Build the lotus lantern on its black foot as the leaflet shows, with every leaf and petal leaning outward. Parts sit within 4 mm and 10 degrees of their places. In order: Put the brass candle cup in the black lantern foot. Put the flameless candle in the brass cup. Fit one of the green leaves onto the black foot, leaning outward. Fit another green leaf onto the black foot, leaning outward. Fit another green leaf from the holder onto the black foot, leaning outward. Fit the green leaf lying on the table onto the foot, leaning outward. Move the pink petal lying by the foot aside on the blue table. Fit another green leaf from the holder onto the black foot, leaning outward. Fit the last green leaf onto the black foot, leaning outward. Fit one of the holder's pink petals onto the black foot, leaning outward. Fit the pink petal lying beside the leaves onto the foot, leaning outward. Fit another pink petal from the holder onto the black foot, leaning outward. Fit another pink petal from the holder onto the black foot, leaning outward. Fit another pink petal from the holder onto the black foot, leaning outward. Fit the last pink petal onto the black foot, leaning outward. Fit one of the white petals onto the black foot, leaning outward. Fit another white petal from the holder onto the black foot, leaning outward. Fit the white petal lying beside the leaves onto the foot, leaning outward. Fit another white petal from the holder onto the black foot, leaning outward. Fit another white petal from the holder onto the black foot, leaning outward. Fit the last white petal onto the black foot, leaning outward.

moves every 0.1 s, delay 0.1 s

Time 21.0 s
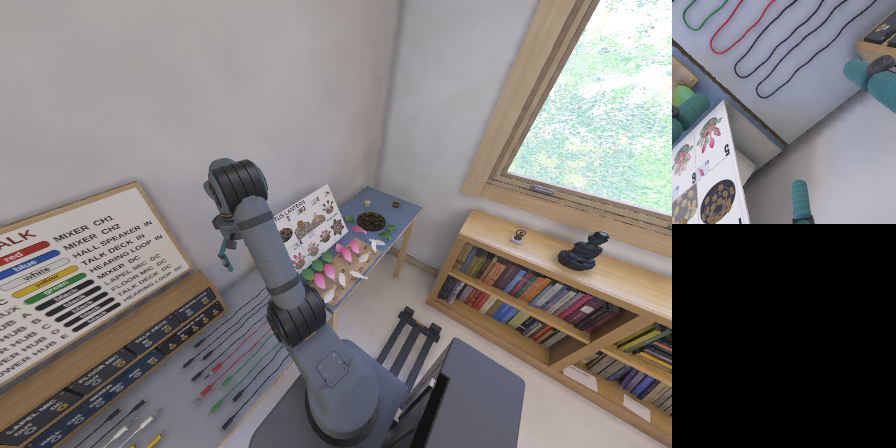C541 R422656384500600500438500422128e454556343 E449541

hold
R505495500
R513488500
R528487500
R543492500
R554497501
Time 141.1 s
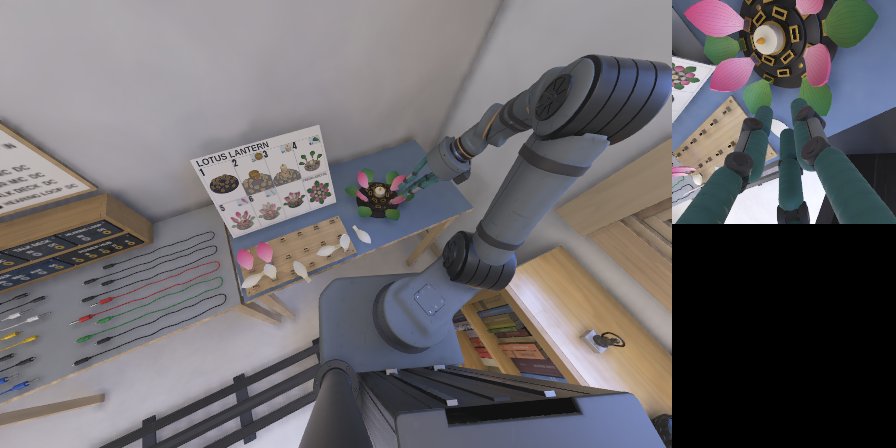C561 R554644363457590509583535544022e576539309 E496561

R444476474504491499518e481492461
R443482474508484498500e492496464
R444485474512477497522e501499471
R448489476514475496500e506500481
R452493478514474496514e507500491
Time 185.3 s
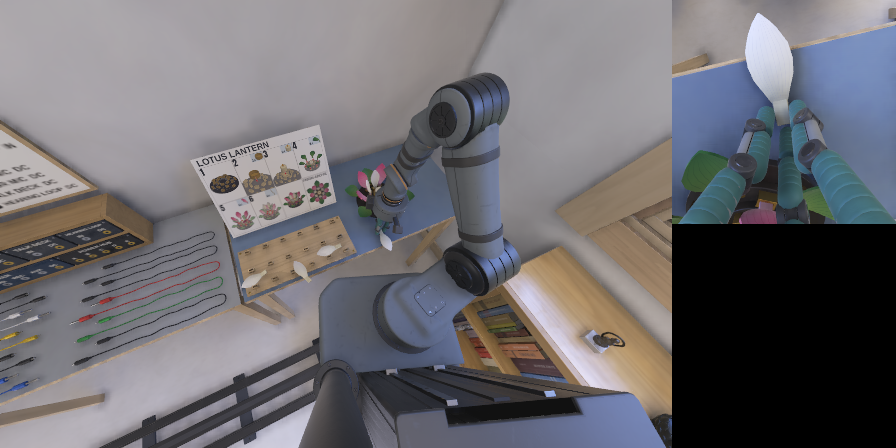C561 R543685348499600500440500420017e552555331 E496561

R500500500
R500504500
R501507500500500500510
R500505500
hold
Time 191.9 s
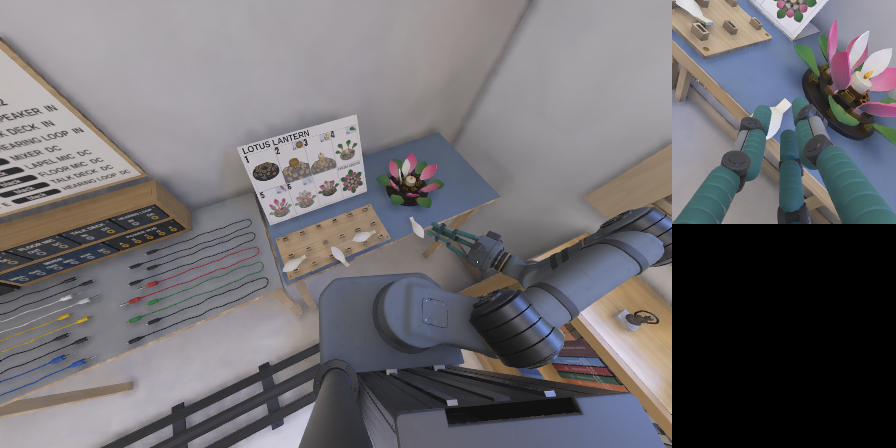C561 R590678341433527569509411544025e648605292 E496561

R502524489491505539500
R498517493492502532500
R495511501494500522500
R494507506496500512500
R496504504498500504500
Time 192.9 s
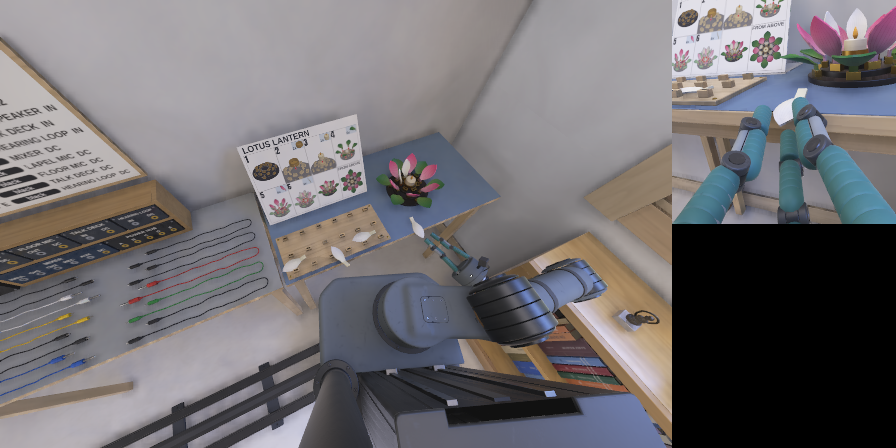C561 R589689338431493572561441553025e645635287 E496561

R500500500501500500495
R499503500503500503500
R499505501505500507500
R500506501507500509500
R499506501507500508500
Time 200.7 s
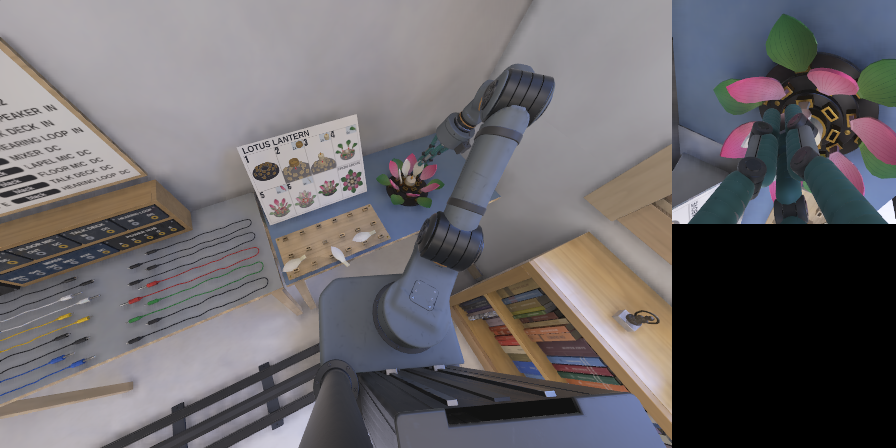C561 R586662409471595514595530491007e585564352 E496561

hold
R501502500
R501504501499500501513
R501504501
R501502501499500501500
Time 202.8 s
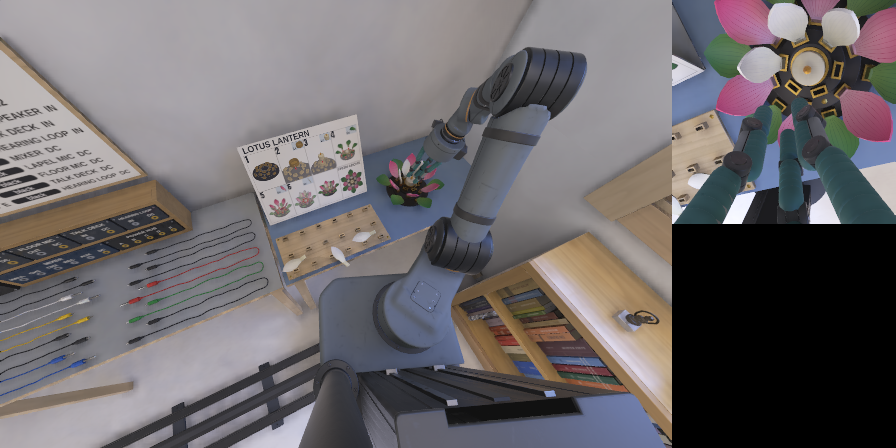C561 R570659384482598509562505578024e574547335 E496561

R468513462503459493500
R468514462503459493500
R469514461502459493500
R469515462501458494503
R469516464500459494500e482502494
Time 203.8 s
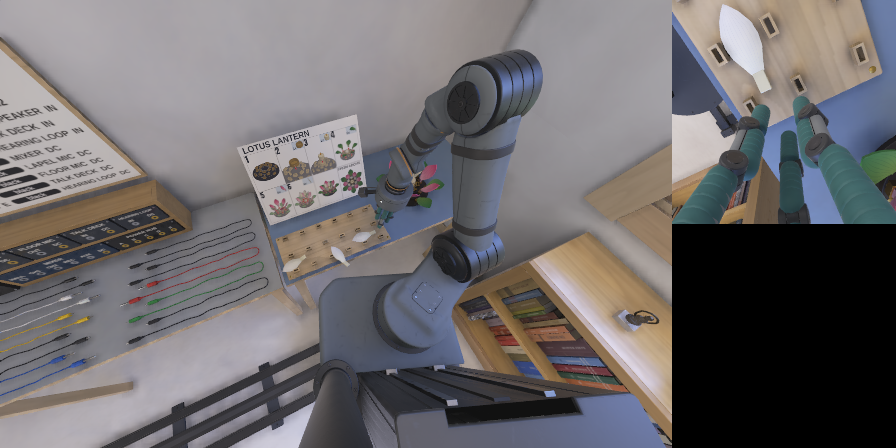C561 R542674349498600501433498574027e555546327 E496561

R493515490499489499500e491510502
R497509496499495500500
hold
hold
R500500500500501501500
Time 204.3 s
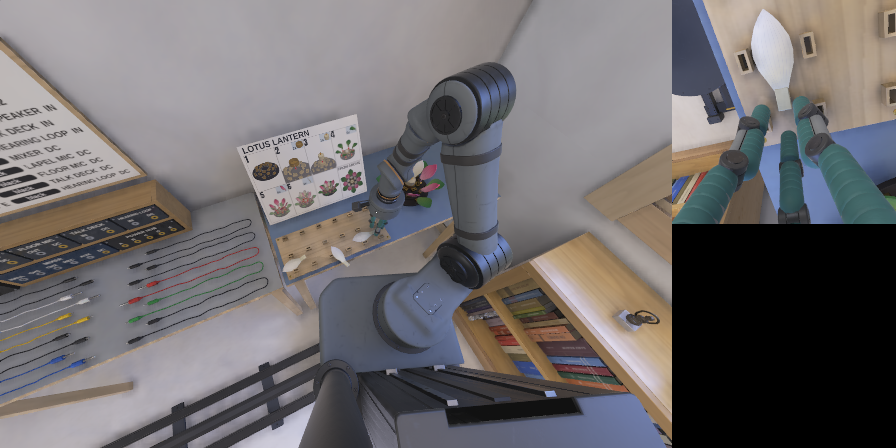C561 R539679346500600499421501562027e550550328 E496561

hold
hold
R500507501
R500514502500501499500e496513507
R500514501e496513505
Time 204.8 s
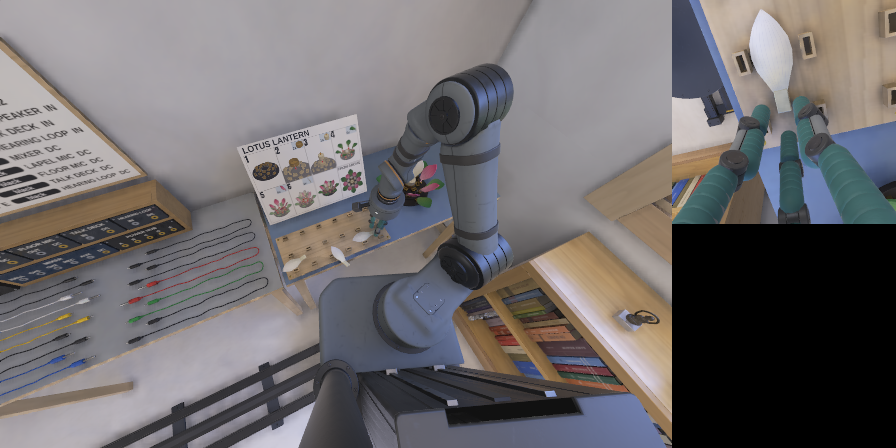C561 R539681346500600499422501562027e550551329 E496561

R500510499500500500500
R500505500
hold
R500500500
R500500499500500500486
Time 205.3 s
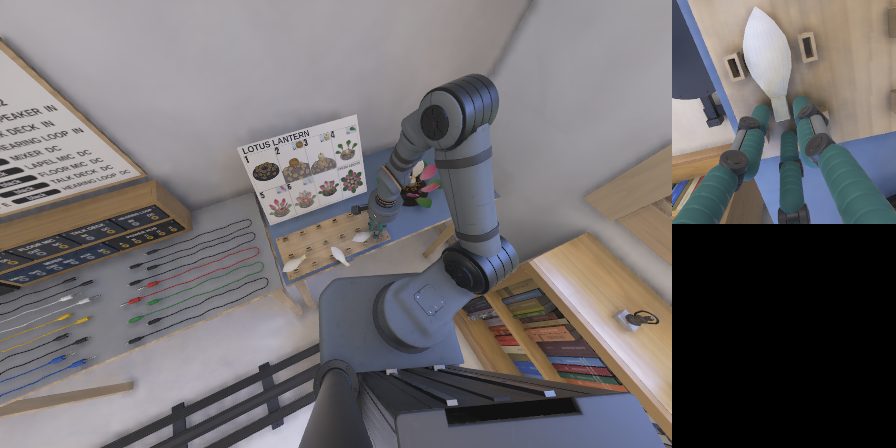C561 R539685346500600499422501563027e548555331 E496561

hold
hold
hold
hold
hold
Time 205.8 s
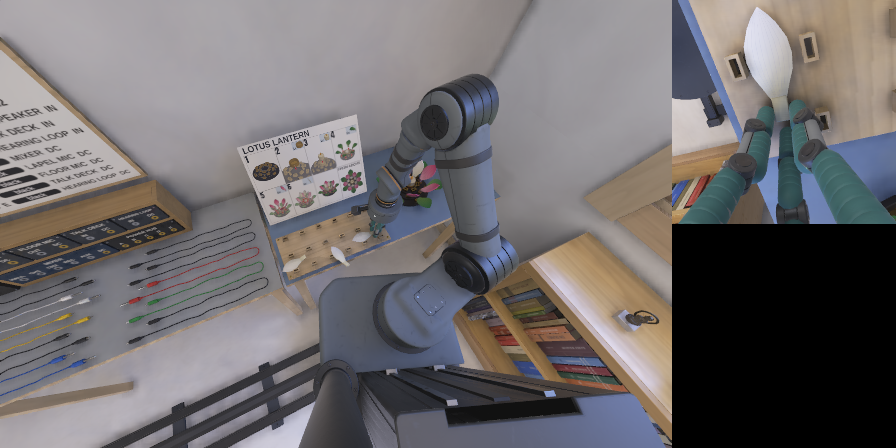C561 R539685346500600499422501563018e548555331 E496561

R500500501500500500495
hold
R500500500
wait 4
R500492500
R500484502
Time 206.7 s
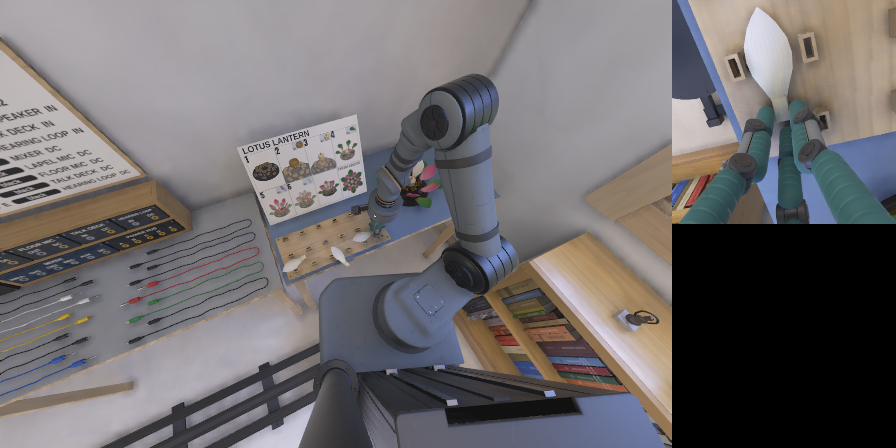C561 R539685346500600499422501563017e548555331 E496561

R500480512
R501479523499499500500
R503482531499490499500
R506487534499481499500
R508492530499475499500
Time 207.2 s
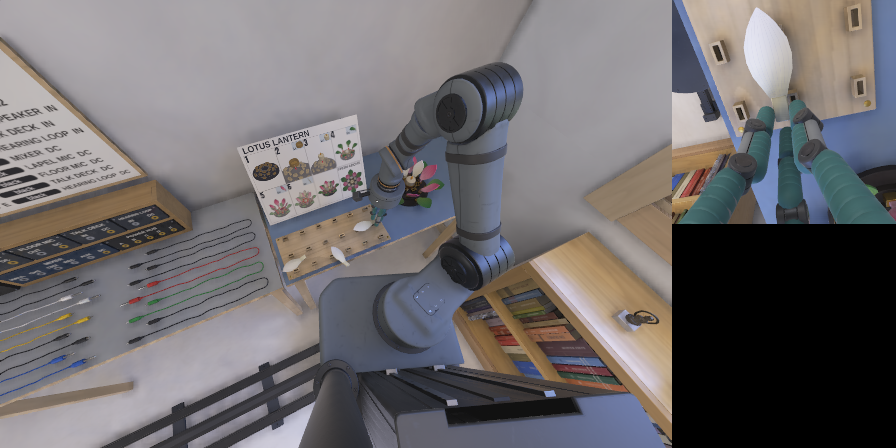C561 R539675354500600498418501558017e553550329 E496561

R509495525499472499500
R510497519500471500500
R510499514500469500500
R512501508500468500500
R513503504500467501500
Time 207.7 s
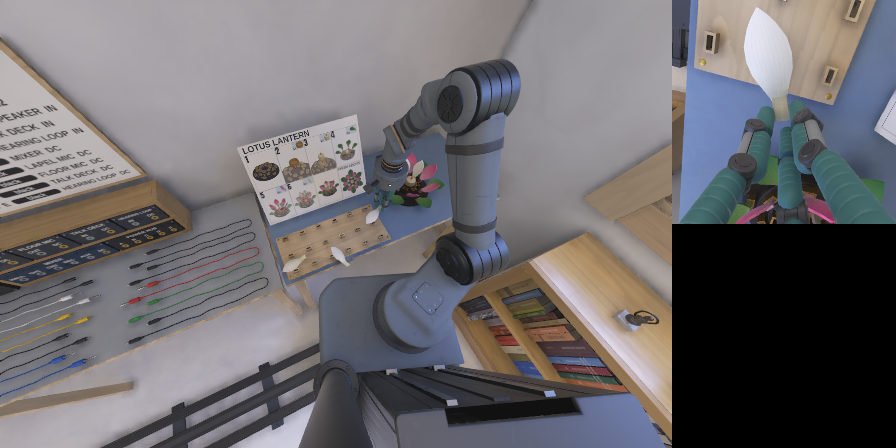C561 R544672367502600497400503509017e555552335 E496561

R514505498500466501500
R515507492501465501500
R516509485501465501500
R516511480501465502500
R515514478501469502500
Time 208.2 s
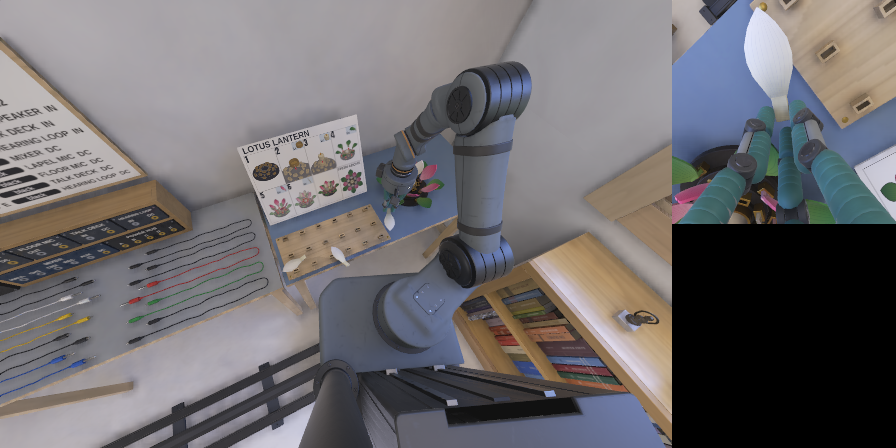C561 R552676364502600499415501447017e560552334 E496561

R513516479501475501500e509505494
R508517485501485500500e504509499
R504515491
R501509496
hold
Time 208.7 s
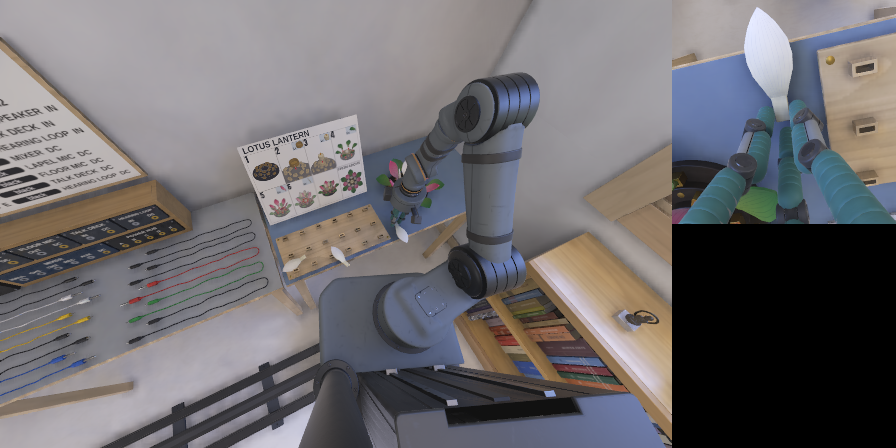C561 R558684356500600501441501419017e563555333 E496561

hold
hold
R500505501
R500508502500500501510
R500506501
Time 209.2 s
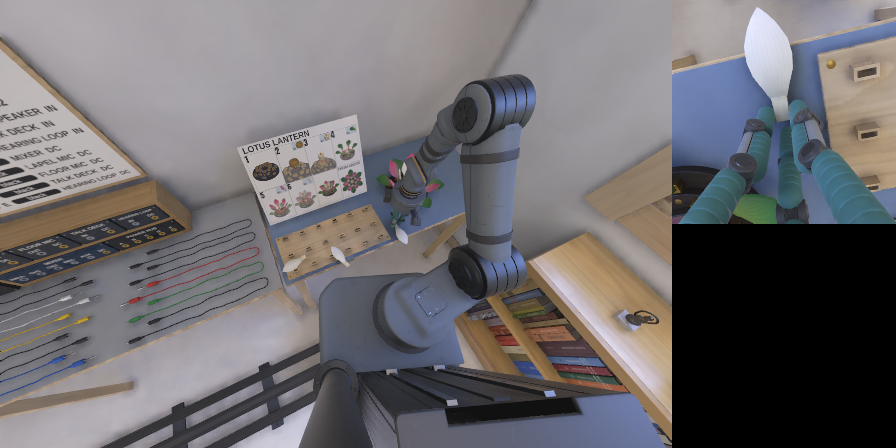C561 R558686355500600501440501420017e563556334 E496561

R501502501500500500500
hold
hold
hold
R500492499
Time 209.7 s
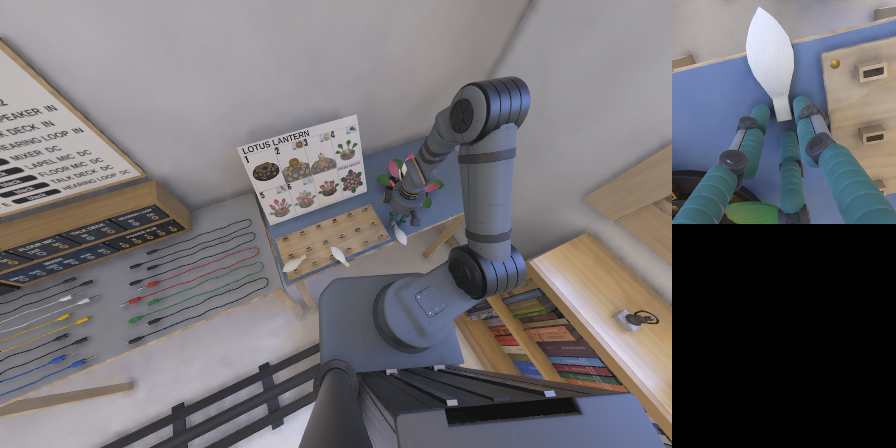C561 R558687356500600501440501420028e563558335 E496561

R502485499500501500500
R507482501502507503500
R514483501503515506500
R522484500503524510500
R527485499504530513497
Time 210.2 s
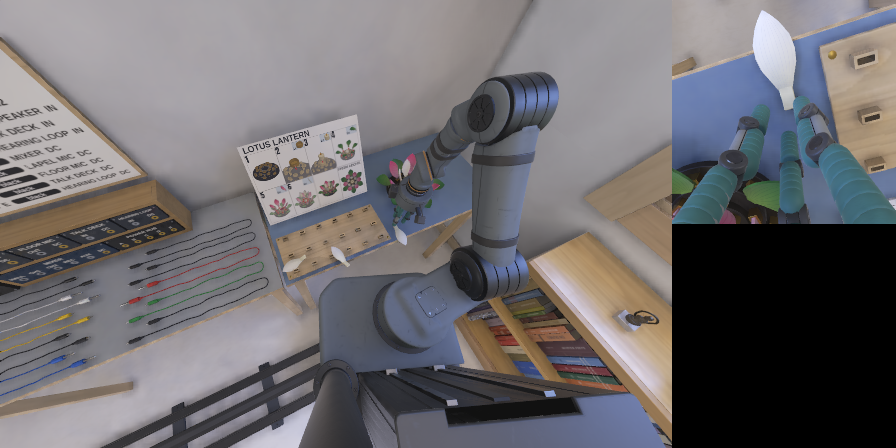C561 R562679356495600505429499430028e573552326 E496561

R529488497505534517500
R528491494504536520500
R526495492503536522500
R524498491502536525500e542512473
R521502488501536528500e546515483
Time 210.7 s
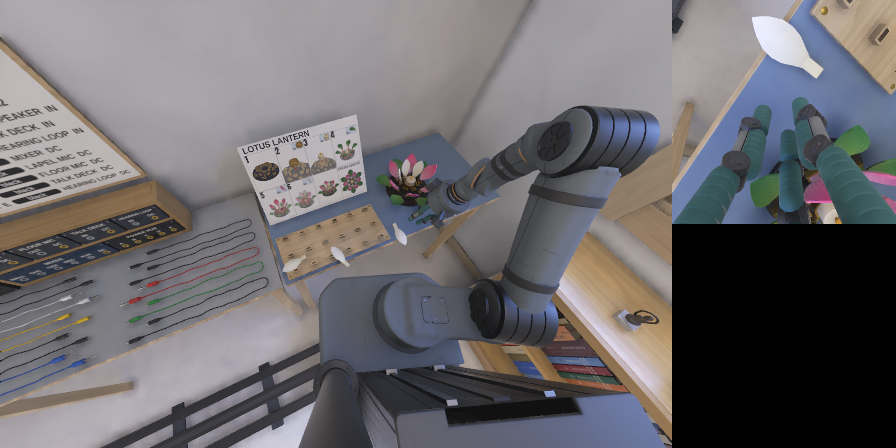C561 R576675353473594520405476480025e590554310 E496561

R519505487501535530496e551519490
R515507484499534533500e559528496
R510509482498532535495e567539500
R505512481497529537500
R500514480496526539500
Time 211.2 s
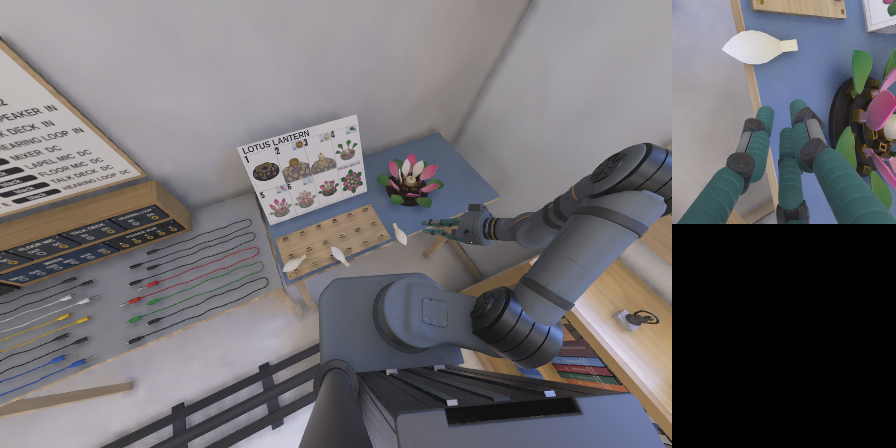C561 R585677345445570546439429536020e620567305 E496561

R495514478495522542500e569579478
R490514478495518543500
R483515481495516546500
R481514481496512544500
R480512485497506537500
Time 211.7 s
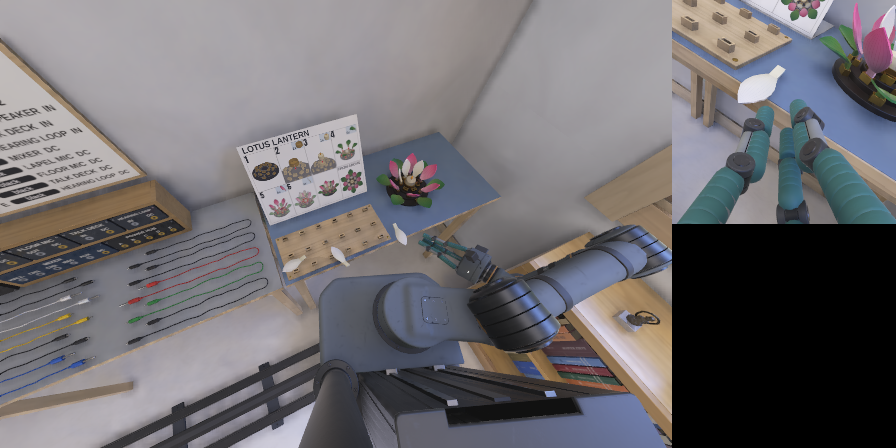C561 R581685334430525567521418553020e648610291 E496561

R480510491497503530500
R482507497498502520500
R486504500499501512500
R492502501
hold
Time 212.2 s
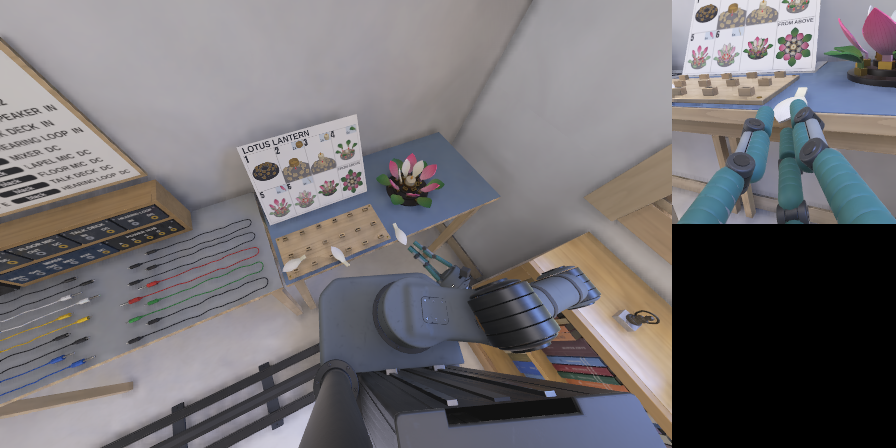C561 R572689330431492571561441553020e644640284 E496561

R500500501
hold
hold
hold
R500502500503500504500
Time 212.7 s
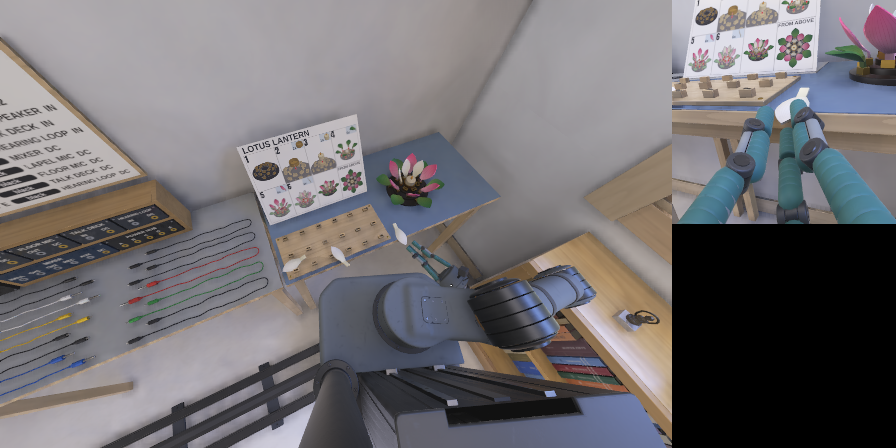C561 R571689331431492572561442553020e643640285 E496561

R500505501506500507500
R500506501507500508500
R499505502507500508500
R493502507504500505500
R488498513
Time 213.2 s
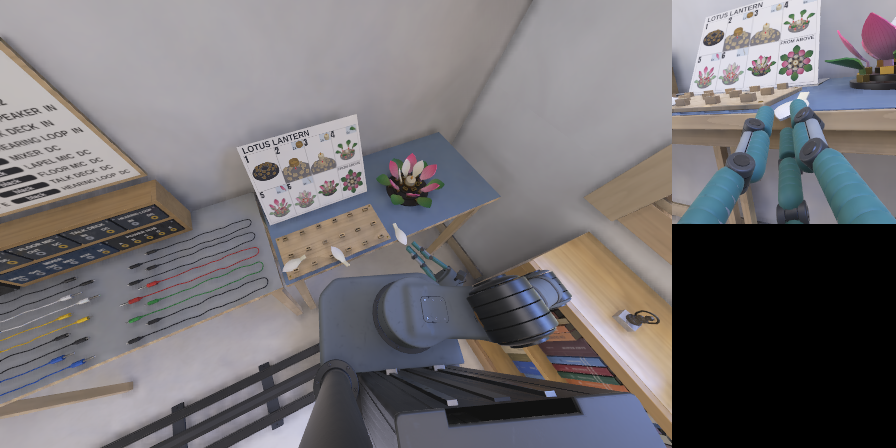C561 R571691331432477570568444548020e637652285 E496561

R488496513
R491497509
R495498504
hold
hold
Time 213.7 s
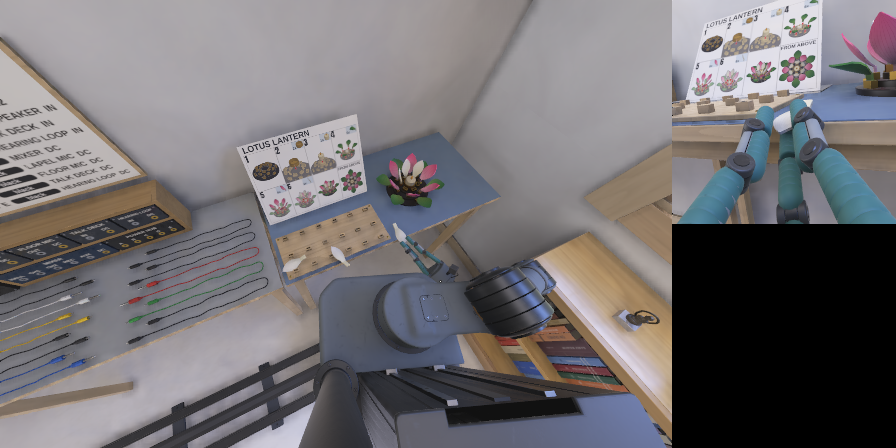C561 R566690336432476569569445547020e634652293 E496561

R501500500500500500481
hold
R500500500
hold
hold
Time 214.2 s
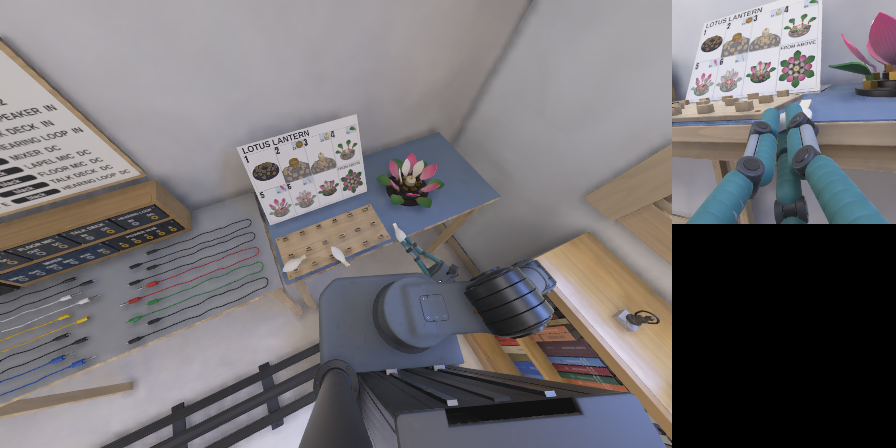C561 R566690336432476570569445547009e634652293 E496561

hold
hold
hold
hold
hold
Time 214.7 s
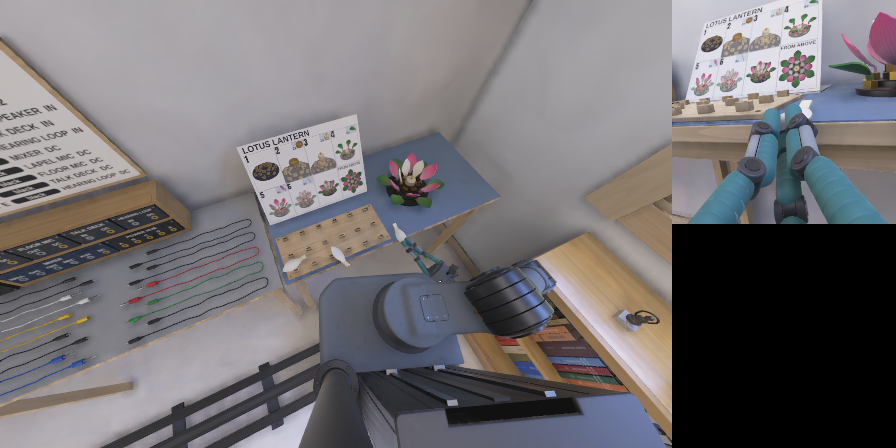C561 R566690336432476570569445547007e634652293 E496561

R500492500
R500484501
R500480503500501496500
R500478507499501491500
R500477511498502483500
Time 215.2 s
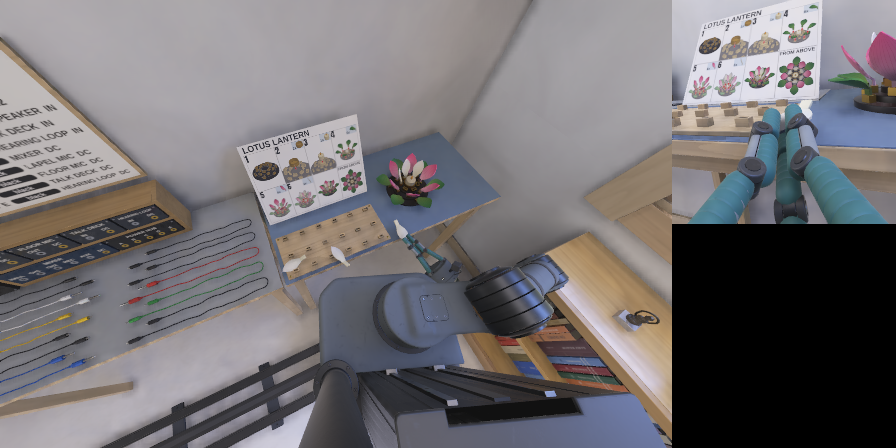C561 R566682338432482571565440547007e640642296 E496561

R500477514497502477500
R500477517497500472500
R500477520497499470500
R499480518497498473500
R500485514497498479500e478440528
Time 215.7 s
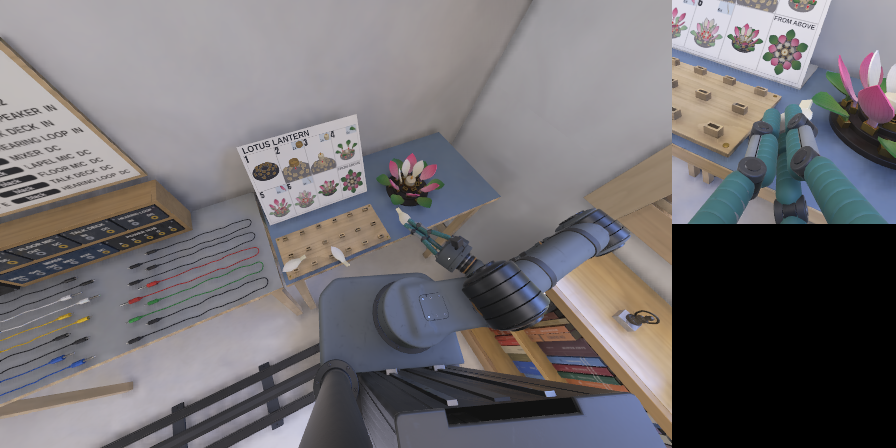C561 R566671346433518572532420551007e644612307 E496561

R502491510498498486500e469451521
R501493507499498490500e462462509
R499491510499498488500e454454503
R499489514497497483500e446442496
R498487516496495478500e441434489
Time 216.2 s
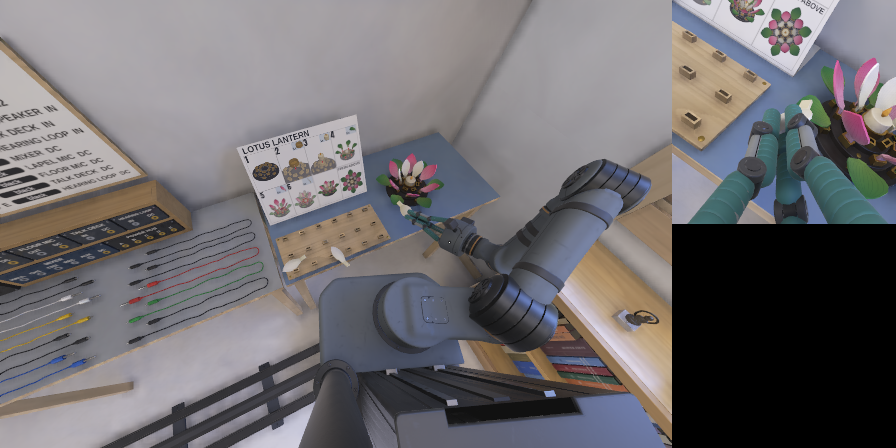C561 R566666352437539567506417555007e626584316 E496561

R499486518495494476500e442436484
R501487518494493477500e449445483
R501489517494492478500e456455482
R501489517494491478500e461465483
R500490517494491479500e467475487
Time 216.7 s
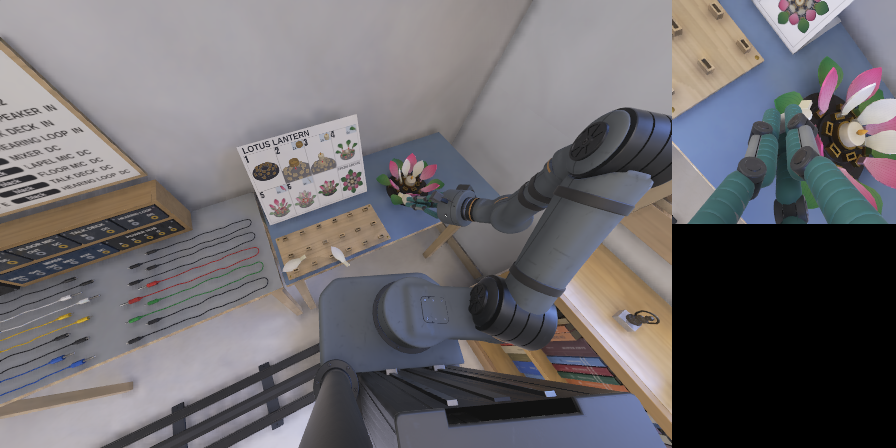C561 R566659361452569554465428560007e598553308 E496561

R501492516494492481500e474483494
R502493514494492483500e479487500
R502495513494493485500e482489505
R502496512494493487500e484491511
R501497510495494489500e484492515
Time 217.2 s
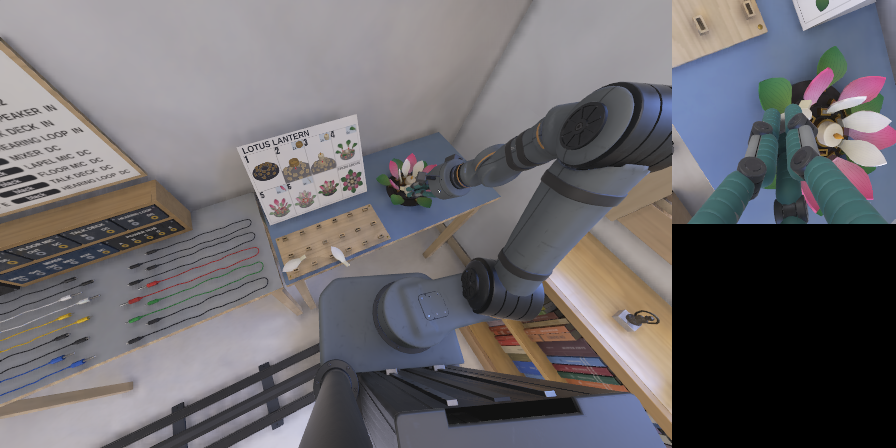C561 R567655369470587540436451559007e585543306 E496561

R501498509495494490500
R500498508494493490500
R501498508493493489500
R501499509492492487500
R501500510490490486500
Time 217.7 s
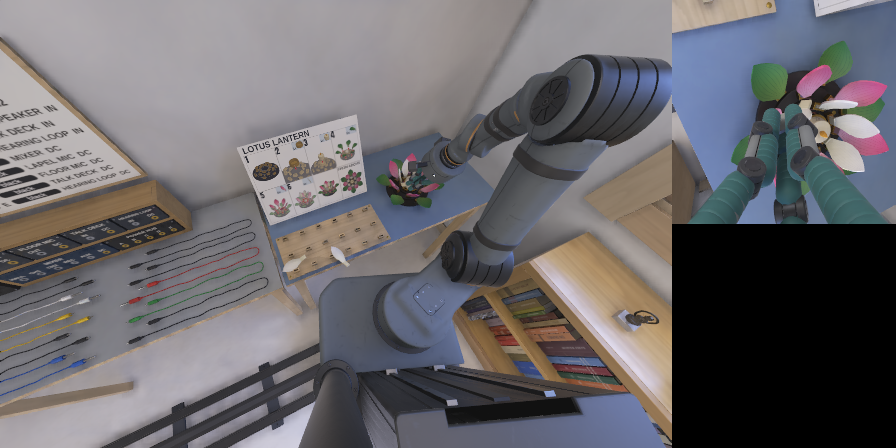C561 R567653375483594528421470553007e576540313 E496561

R502500513487488483500
R503500515485486481500
R504501517483484479500
R504503517481482479500
R504506514481484482500
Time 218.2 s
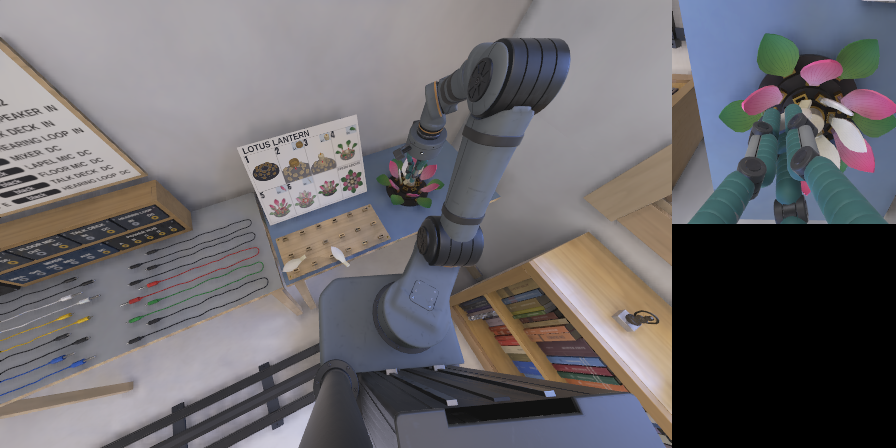C561 R568652383510599502406509532007e562543331 E496561

R503509511482486485500
R502513506487491490500
R501516502493495495500
R502511500498498498500
hold
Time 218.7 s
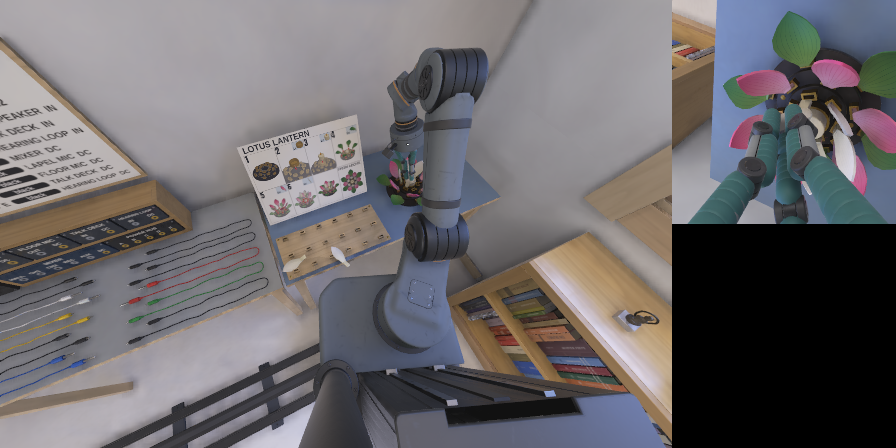C561 R569658388530594484406532510007e551555351 E496561

hold
hold
R499504499
R498507498
R498507499
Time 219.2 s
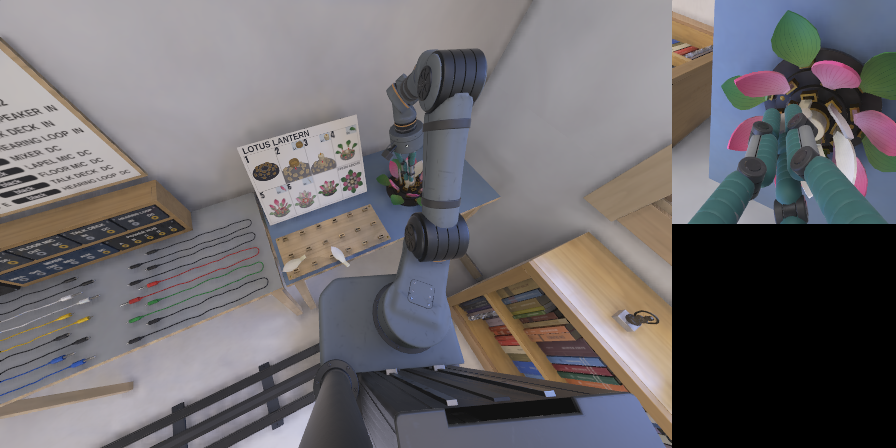C561 R569659388530594484406532510007e551555352 E496561

R499505500
R500504500
R500504499
R500503499
hold
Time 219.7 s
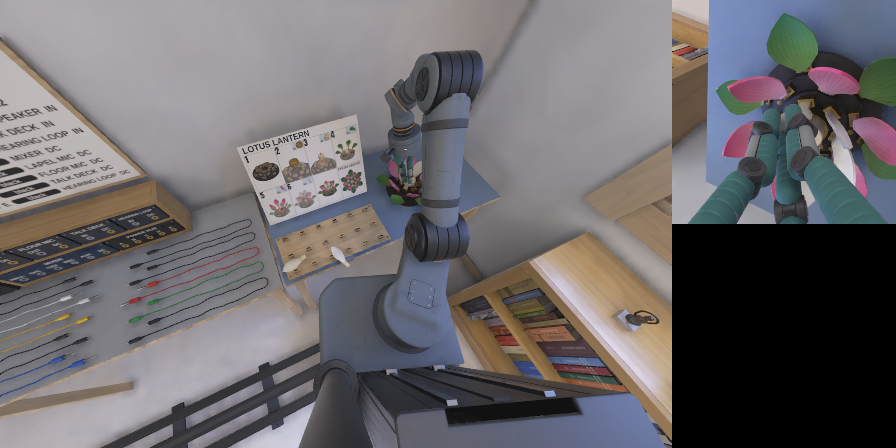C561 R569662388531594485406532510007e551556353 E496561

hold
R499503499501500499500
R499506498502499498513
R499504498
hold
